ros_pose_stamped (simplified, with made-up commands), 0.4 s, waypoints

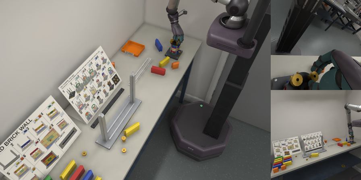R 384 -81 154, 0 0 -100, -82 58 0, 20, tips 15 30 124, 24 64 125, 6 65 125, -10 40 66, -21 39 59. Base. Camera -59 1315 1258, 33 -56 -76, -86 -51 0
pose: {position: {x: 0.3840, y: -0.0805, z: 0.1538}, orientation: {x: 0.460, y: -0.888, z: -0.001, w: 0.000}}
gripper: {position: 0.0198}
thumb: {thumb_x: 0.0152, thumb_y: 0.0300, thumb_z: 0.1241}
index: {index_x: 0.0237, index_y: 0.0644, index_z: 0.1253}
middle: {middle_x: 0.0064, middle_y: 0.0651, middle_z: 0.1253}
ring: {ring_x: -0.0100, ring_y: 0.0405, ring_z: 0.0657}
little: {little_x: -0.0209, little_y: 0.0393, little_z: 0.0592}
base: {forward: 0.0000, left: 0.0000, turn_left: 0.000}

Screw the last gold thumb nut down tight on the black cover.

pose: {position: {x: 0.3839, y: -0.0807, z: 0.1522}, orientation: {x: 0.460, y: -0.888, z: 0.000, w: 0.000}}
gripper: {position: 0.0146}
thumb: {thumb_x: 0.0152, thumb_y: 0.0346, thumb_z: 0.1235}
index: {index_x: 0.0237, index_y: 0.0600, index_z: 0.1249}
middle: {middle_x: 0.0064, middle_y: 0.0622, middle_z: 0.1245}
ring: {ring_x: -0.0101, ring_y: 0.0409, ring_z: 0.0659}
little: {little_x: -0.0214, little_y: 0.0394, little_z: 0.0595}
base: {forward: 0.0001, left: 0.0000, turn_left: 0.000}
